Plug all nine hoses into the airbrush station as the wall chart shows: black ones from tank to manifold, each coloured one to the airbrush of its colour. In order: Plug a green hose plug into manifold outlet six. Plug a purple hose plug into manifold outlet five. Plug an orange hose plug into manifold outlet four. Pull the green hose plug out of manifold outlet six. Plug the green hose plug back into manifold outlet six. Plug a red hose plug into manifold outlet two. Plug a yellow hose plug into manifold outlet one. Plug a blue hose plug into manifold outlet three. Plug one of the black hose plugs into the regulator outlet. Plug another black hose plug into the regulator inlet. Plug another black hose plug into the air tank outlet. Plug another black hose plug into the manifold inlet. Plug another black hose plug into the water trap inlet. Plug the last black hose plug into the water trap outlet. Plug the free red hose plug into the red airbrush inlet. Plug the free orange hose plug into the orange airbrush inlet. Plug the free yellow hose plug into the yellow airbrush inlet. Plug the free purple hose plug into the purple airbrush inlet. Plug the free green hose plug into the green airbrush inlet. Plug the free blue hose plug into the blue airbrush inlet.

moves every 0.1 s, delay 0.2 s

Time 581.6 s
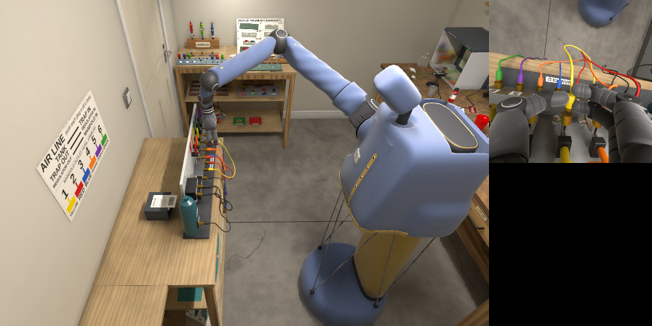C543 R459758568509599489516488402003t500486658i515510659m485513660e544651634

R495498500
R494498500501500499500
R494498499504498499500e489489479
R495498499508497499500e487479468
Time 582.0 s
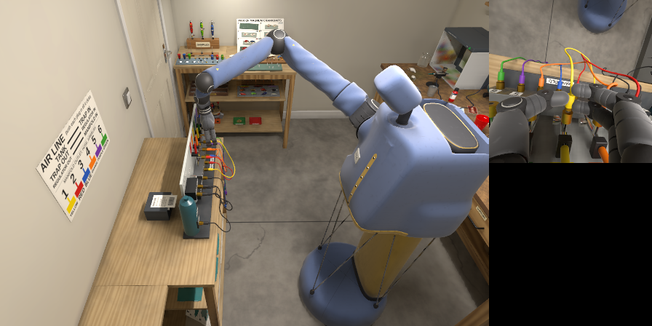C543 R458757568512599490516489402003t500486658i515510659m485513660e541649629

R498498498510499499500e487481469
R498497497509503500500
R498498498502505502500
R499499498496504503500
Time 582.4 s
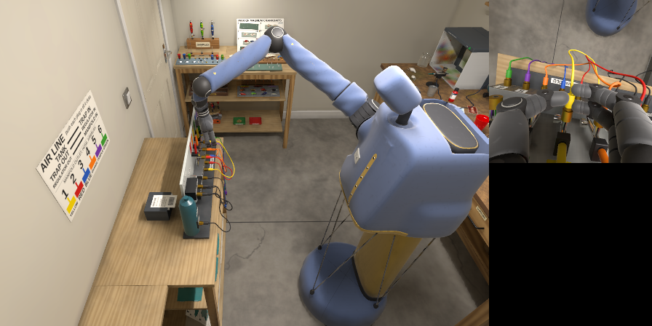C543 R457757568514599501517499402003t500486658i515510660m485513660e538643620

R499499500493501502500
R499498501494498500500
R500498499497498499500
R501498498499499499500
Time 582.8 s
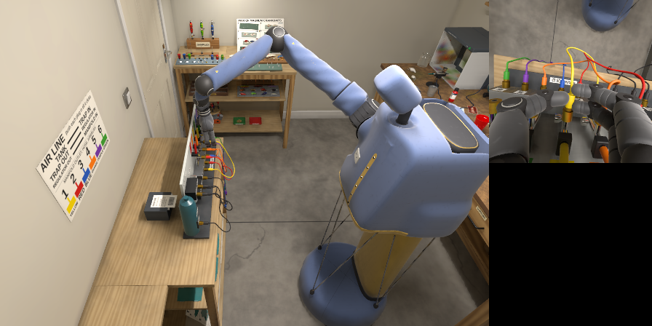C543 R457758568511599496514494401003t500486658i515510660m485513660e540644623

hold
R501498499
hold
hold
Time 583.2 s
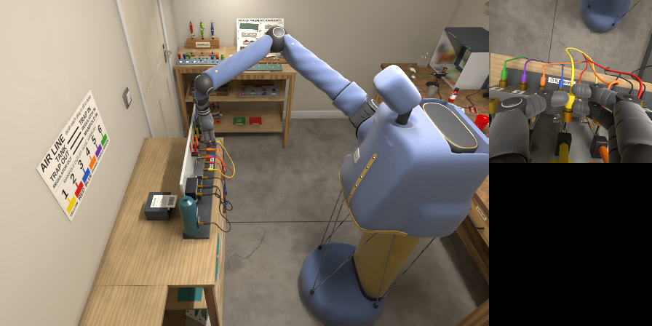C543 R457758568512599494516492402003t500486658i515510660m485513660e540644624

Rt500515490i500488492m500486492
R500498499t500506495i500497496m500494496
Rt500496499i500506499m500504499
Rt500492501i500510501m500508500
Rt500491502i500510501m500508500
Ri500507501
Rt500498500i500502500m500502500
